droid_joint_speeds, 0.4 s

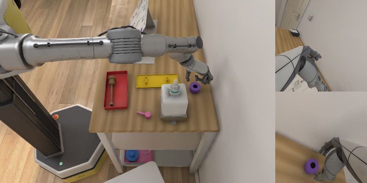R joints 86 38 -116 52 -102 43 -99, 807 -274 89, 0 1 -100, 86 -51 -1, 65, tips 12 10 134, 25 92 136, 6 92 135, -11 43 72. L joints 39 60 -10 128 -132 72 -56, 609 174 449, 51 -79 -34, -78 -59 19, 104, tips 9 10 133, 25 -112 135, 7 -113 135, -11 -113 131. Torso joints 764. Base. Camera 380 -828 927, 13 57 -81, 95 -32 -8

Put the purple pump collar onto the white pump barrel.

[-0.02, -0.03, 0.01, -0.06, 0.02, 0.00, -0.05, 0.37, 0.000, 0.000, 0.000, 0.000, 0.000, 0.000, 0.000, 0.000, 0.000, 0.000, 0.000, 0.000, 0.00, 0.00, 0.00, -0.01, 0.00, 0.00, 0.00, 0.00, 0.000, 0.000, 0.000, 0.000, 0.000, 0.000, 0.000, 0.000, 0.000, 0.000, 0.000, 0.000, 0.000, 0.000, 0.000, 0.000]
